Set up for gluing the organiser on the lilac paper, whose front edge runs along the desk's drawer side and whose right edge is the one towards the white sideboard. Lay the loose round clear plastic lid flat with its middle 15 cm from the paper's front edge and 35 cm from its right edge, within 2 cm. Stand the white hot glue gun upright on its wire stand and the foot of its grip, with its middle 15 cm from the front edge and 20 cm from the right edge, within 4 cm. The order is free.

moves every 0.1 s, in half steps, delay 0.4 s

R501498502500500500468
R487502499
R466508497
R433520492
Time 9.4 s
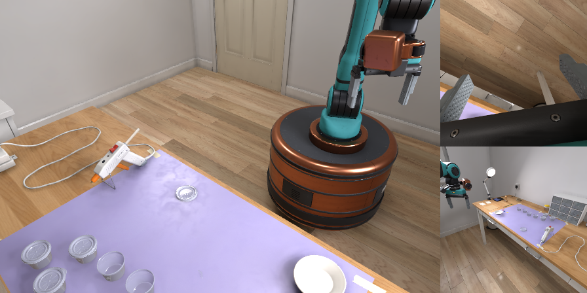C535 R588593415500600500600500504110

R402530487500502500500
R375538483
R362540483498504501500
R354544481
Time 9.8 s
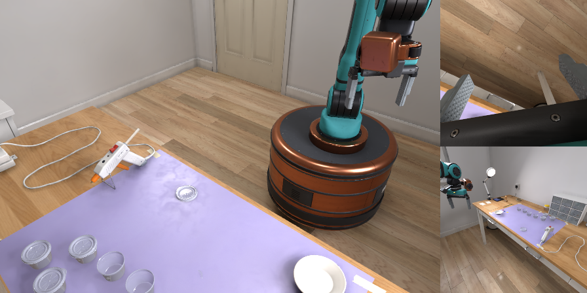C535 R585594415500600500600500504098

R352544483498504501500
R351546481
R350546482501504502500
R350544482501504502500
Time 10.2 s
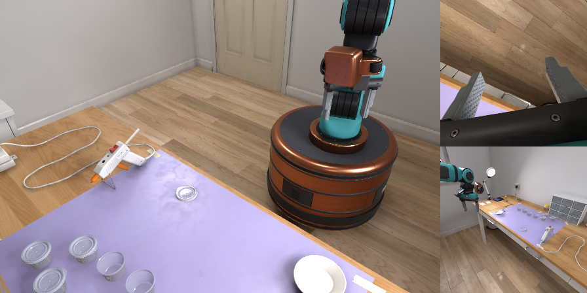C535 R566600412501600500600499502078

R348544480501506502500
R350544479
R350546479500504503500
R351546481500504503500
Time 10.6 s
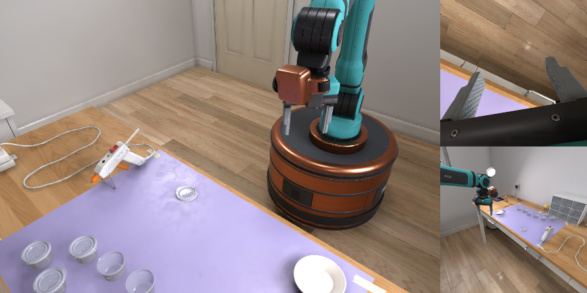C535 R543607408501600500600499501078

R351546481
R351546481498504501500
R353548480498504501500
R358550481
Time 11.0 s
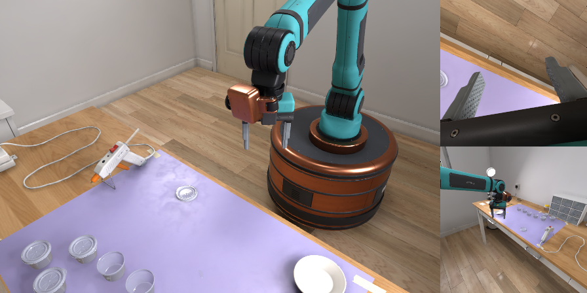C535 R523613405501600500600499498078

R368552484
R387554487
R411552490
R441540493
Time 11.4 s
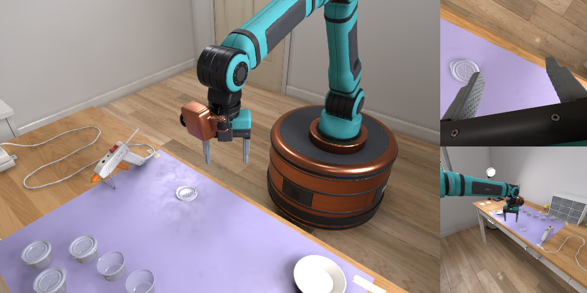C535 R499621402501600500600499496078

hold
R487508499
hold
hold
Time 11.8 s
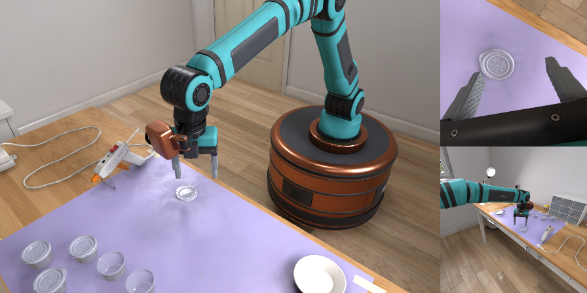C535 R480630399501600500600499495078

R501498502
hold
R502496503
R502494503500502500500
hold
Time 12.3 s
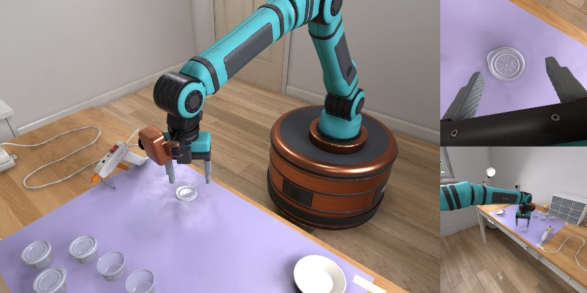C535 R476633398500600500600500495078

R504494502
hold
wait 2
R498500501
R490516497
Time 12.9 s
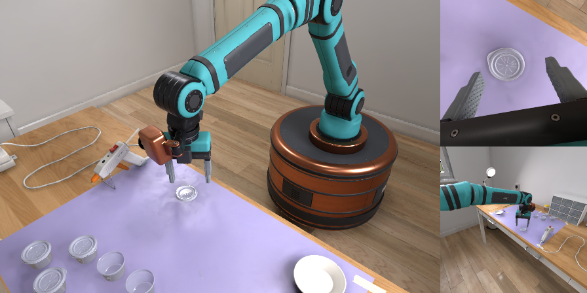C535 R476633399500600500600500495078

R481536494
R481550494
R487552495
R493534497
R497516500
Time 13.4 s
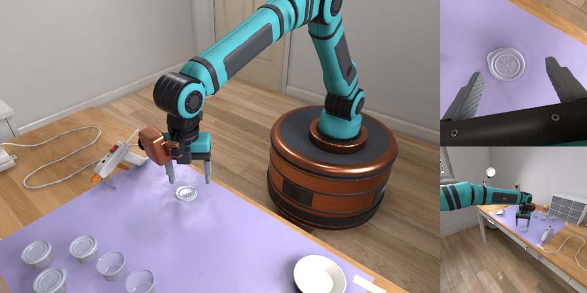C535 R476633399500600500600500495078

hold
hold
hold
hold
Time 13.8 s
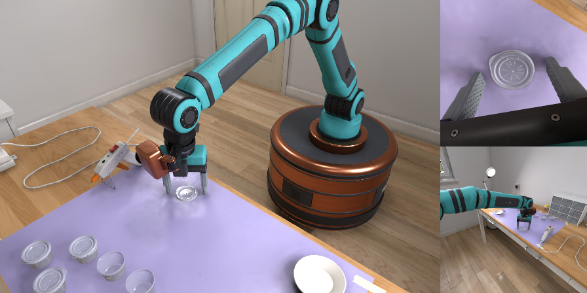C535 R474641397500600500600500495078

R502496503500500500470
hold
hold
hold
hold
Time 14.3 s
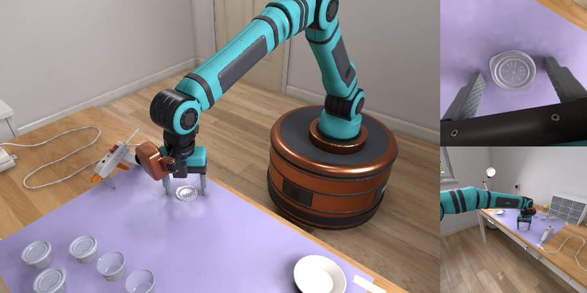C535 R473642397500600500600500495078

R503496500500500500493
R503486500500500500504
R503466500
R501456502
R501462502
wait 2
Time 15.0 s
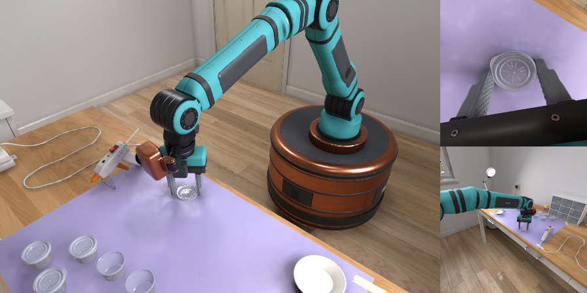C535 R473642397500600500600500495054

hold
hold
hold
R501496502
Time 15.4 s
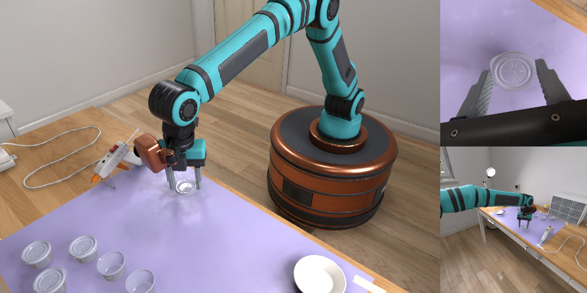C535 R473637397500600500600500495054

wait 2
R509496479500506500500
R521494453500512500500
R536494416500524500500
R546492389500532500500
R552492370500540500500
R556492362498542501500
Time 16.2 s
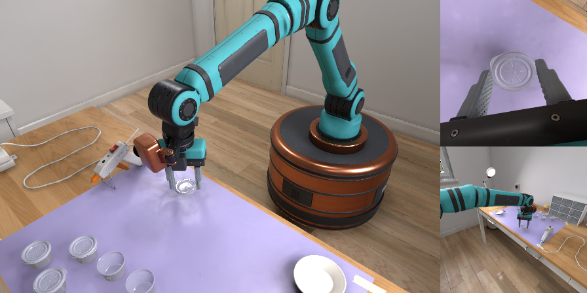C535 R473636397500600500600500494054

R551504372498538501500
R544518393498530501500
R531532426
R517538458
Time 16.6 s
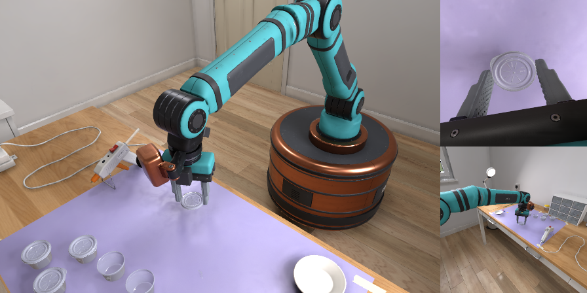C535 R478636385500600500598500482054

R509530481
hold
hold
hold
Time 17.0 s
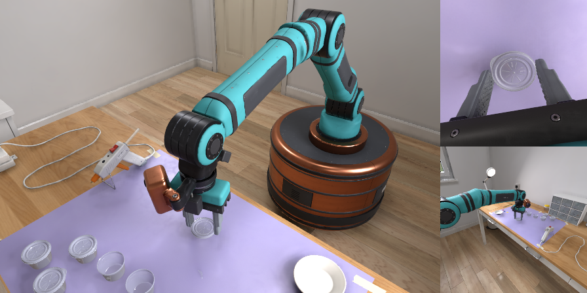C535 R486638364500600500593500462054

hold
hold
R501502502500500500518
hold
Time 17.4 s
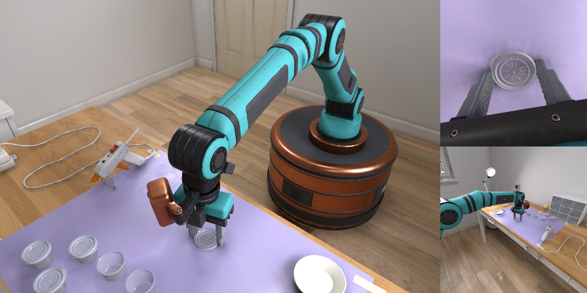C535 R487642361500600500592500461054

hold
hold
R499484506
R494466509
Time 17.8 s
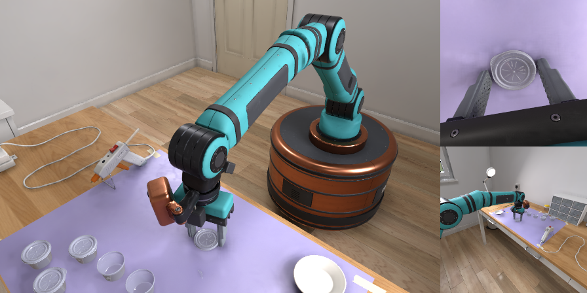C535 R487642361500600500592500461070

R477446523
R455432544500502500500
R432430566500506500500
R414434583500508500500
R404442593500512500500
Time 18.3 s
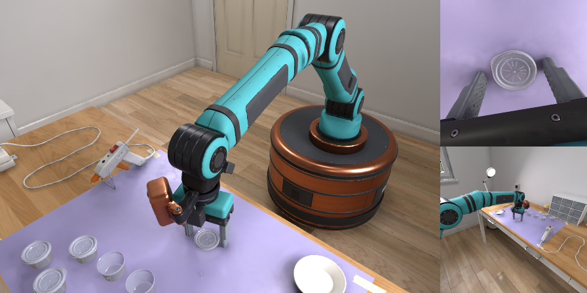C535 R487641362500600500592500461072

R399446596500514500500
R396450599500518500500
R396450599500520500500
R396450599501520502500
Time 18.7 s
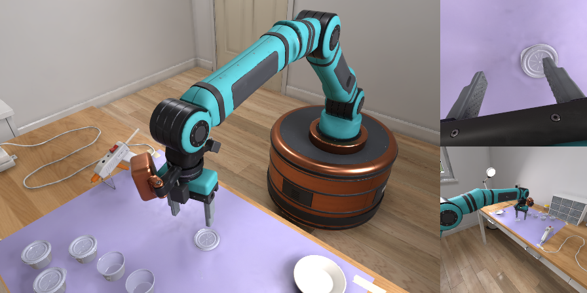C535 R478631370500600500591500459072

R397450600501520502500
R396450602501520502500
R396452602500520500500
R398456598500518500500
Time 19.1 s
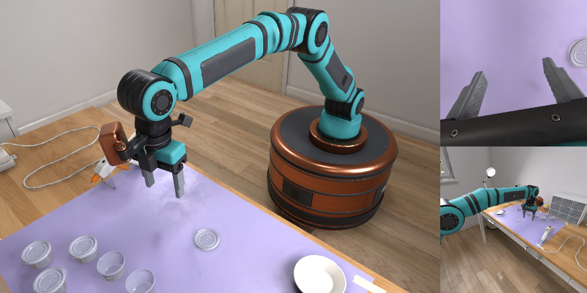C535 R462623384500600499587499451072

R403464591500514500500
R416476582501510502500
R431492569501508502500
R451498552
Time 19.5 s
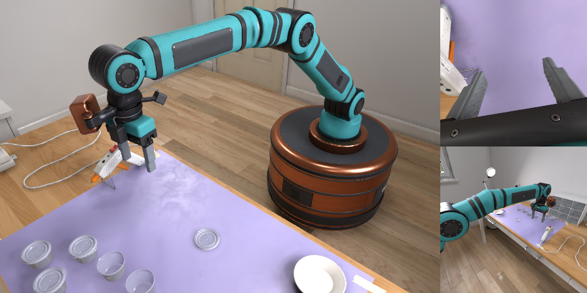C535 R448617397500600500582500443072

R470502531
R486502515500500500500
hold
hold
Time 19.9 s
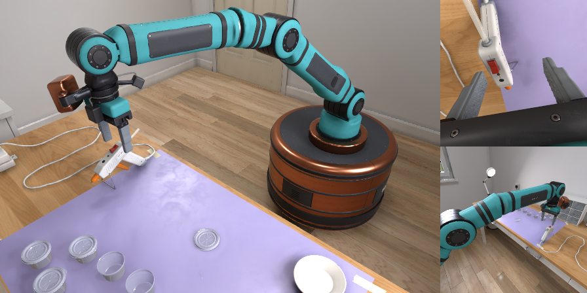C535 R431612412500600500578500437072

hold
R504512502
R503532500500498500500
R503552500
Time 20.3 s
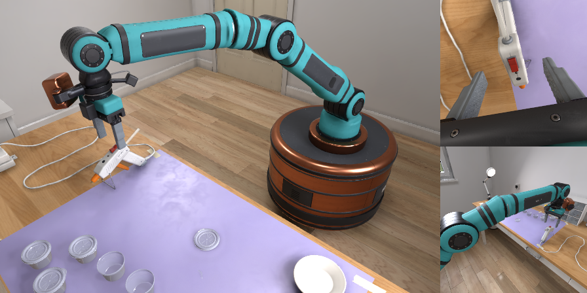C535 R427613416500600500577500436072

R501564502500496500500
R502562503
R502554503
R504534502
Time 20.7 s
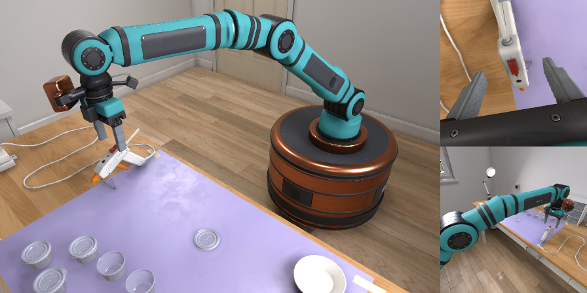C535 R427616416500600500577500437072

hold
hold
hold
hold
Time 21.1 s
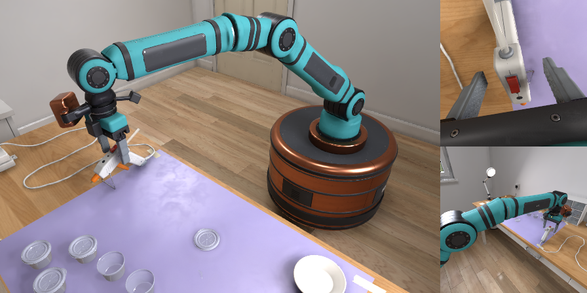C535 R427626416500600500578500438072

R501498502500500500460
R501496502500500500460
R501496502500500500460
R501496502500500500467
hold
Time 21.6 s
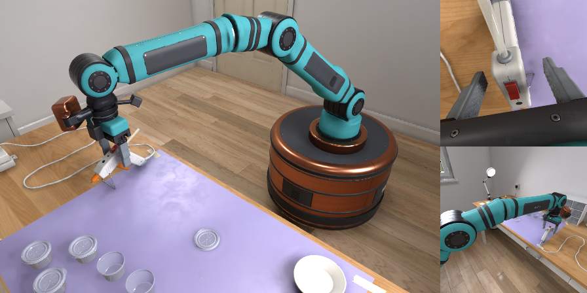C535 R427627416500600500578500438072

hold
R502486503
R502468503
R502458503
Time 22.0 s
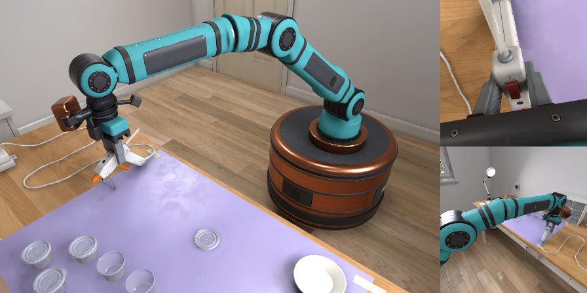C535 R427627416500600500578500438029

hold
R501478502
hold
hold
hold
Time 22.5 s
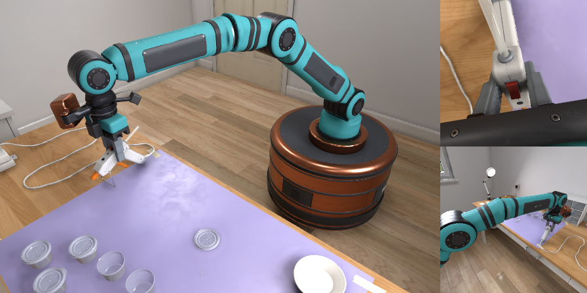C535 R427626416500600500578500438028

hold
R518496487
R536496472
R563494447
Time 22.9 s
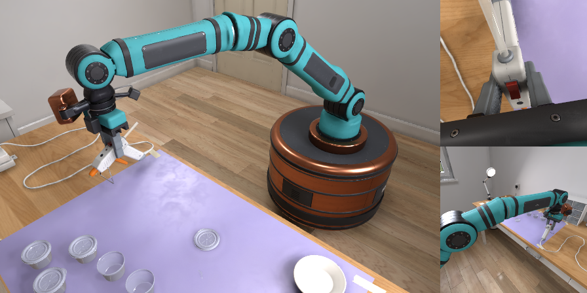C535 R427622416500600500578500438028

R582492429
R597490416
R606490407
R607492406
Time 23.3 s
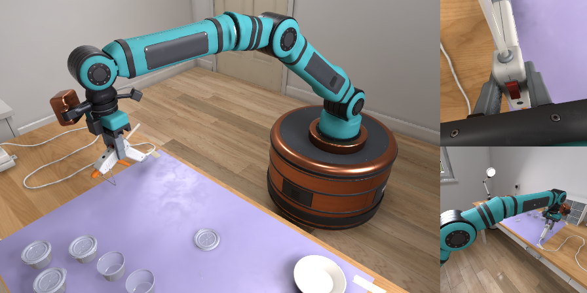C535 R430623413500600500578500438028

R604494408
R592504419
R575518437
R548528461
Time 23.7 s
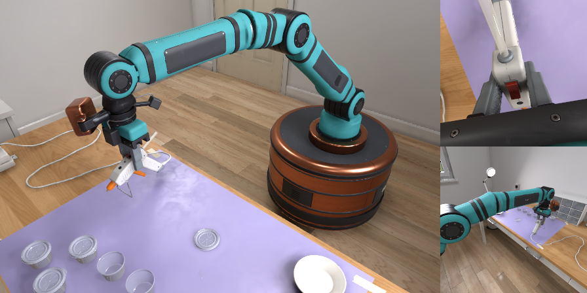C535 R444622400500600500578500438028

R528532480
R513524493
hold
hold
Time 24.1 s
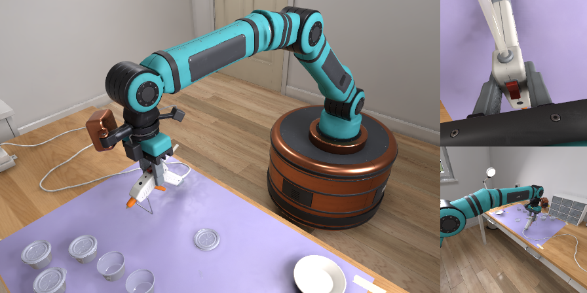C535 R458623388500600500578500438028

hold
hold
R501498502500500500540
R501498502500500500540
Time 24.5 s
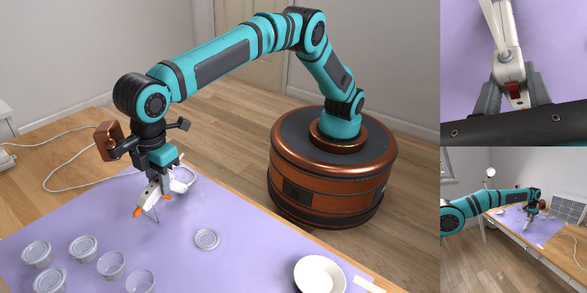C535 R460627386500600500578500438028

R501498502500500500538
hold
R501492502
R501474502
R501450502
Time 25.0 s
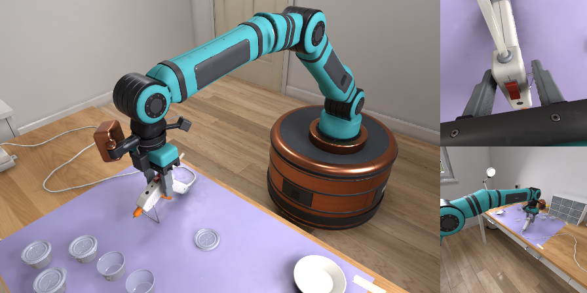C535 R460628386500600500578500438045

R502416503
R503390505
R511374512
R517372520
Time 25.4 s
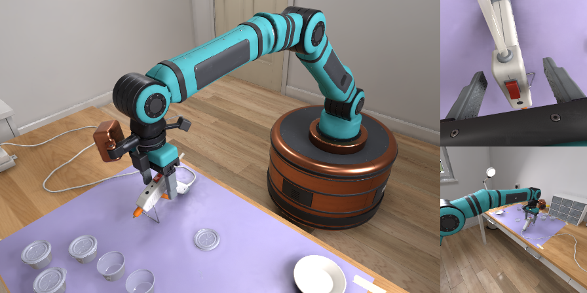C535 R460627386500600500578500438072

R524386527
R527406530
R522438524
hold
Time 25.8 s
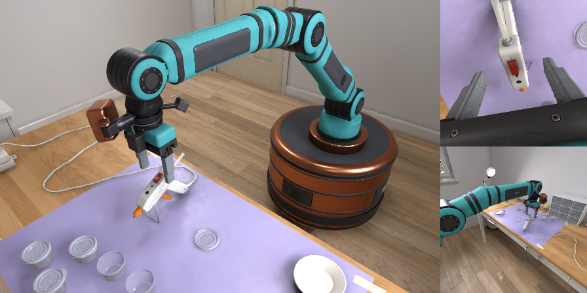C535 R460613386500600500578500438072

hold
hold
hold
hold
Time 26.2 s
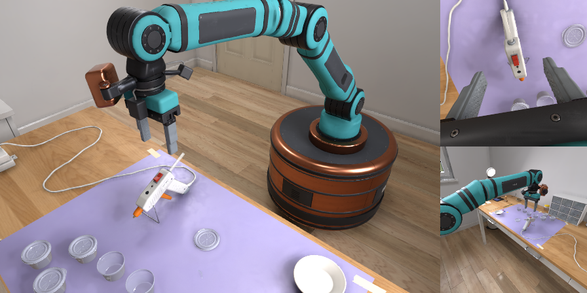C535 R464598390500600500578500438072

hold
hold
hold
hold
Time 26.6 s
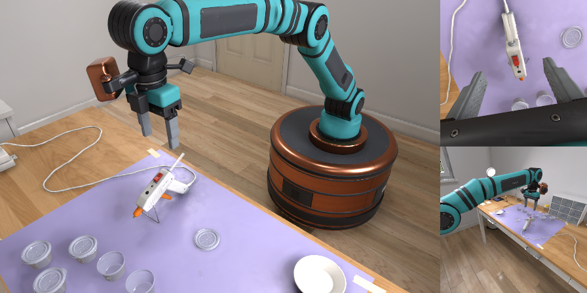C535 R464596391500600500578500438072

hold
hold
hold
hold
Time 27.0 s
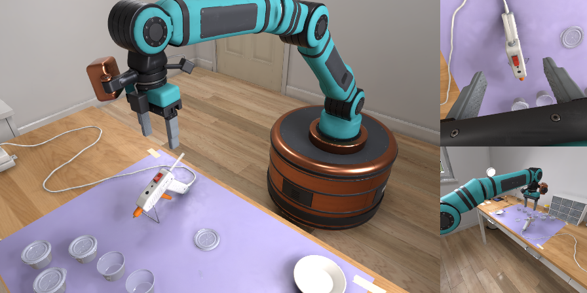C535 R464596391500600500578500438072

done
